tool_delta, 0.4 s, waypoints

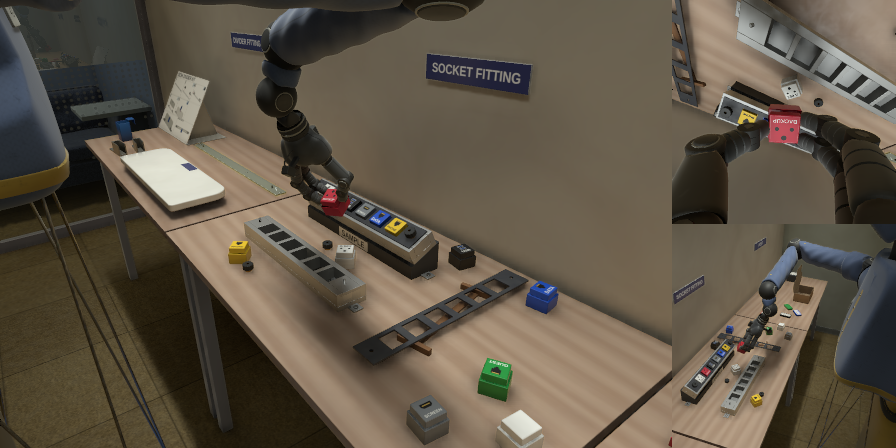R -28 411 1018, 34 88 33, -83 12 55, 35, tips 0 -29 176, 15 29 178, -15 29 178. Base. Camera 1396, -2 43 90, 100 4 0

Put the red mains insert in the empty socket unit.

R488647509486513538485t500512496i500490497m500490497 B500500500
